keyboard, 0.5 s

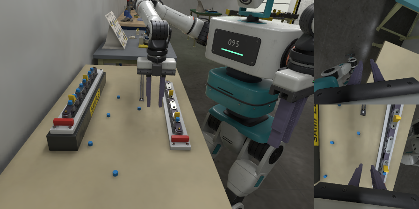R 10 376 730, 0 100 0, 100 0 5, 31. L 298 292 418, 0 100 0, -84 0 -54, 29. Base. Camera 479, 2 46 89, 100 -5 0

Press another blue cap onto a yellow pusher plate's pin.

R> a128 f34 w44
